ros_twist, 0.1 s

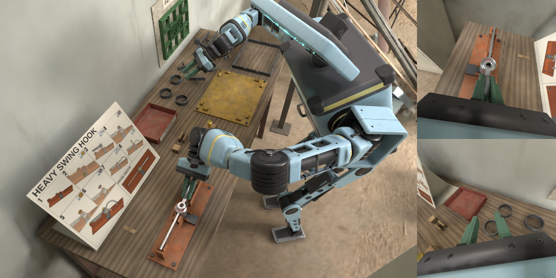R 551 -326 160, 80 14 -58, 18 -98 0, 35. L 604 245 85, 36 63 -69, 87 -50 0, 10. Base. Camera 604 755 1001, -9 -63 -77, -99 14 1

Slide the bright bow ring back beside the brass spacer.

right_twist: {linear: {x: 0.000, y: 0.000, z: 0.000}, angular: {x: 0.00, y: 0.00, z: 0.00}}
right_gripper: {position: 0.035}
left_twist: {linear: {x: 0.011, y: 0.015, z: -0.003}, angular: {x: 0.00, y: 0.00, z: 0.00}}
left_gripper: {position: 0.000}
cmd_vel: {linear: {x: 0.000, y: 0.000}, angular: {z: 0.00}}
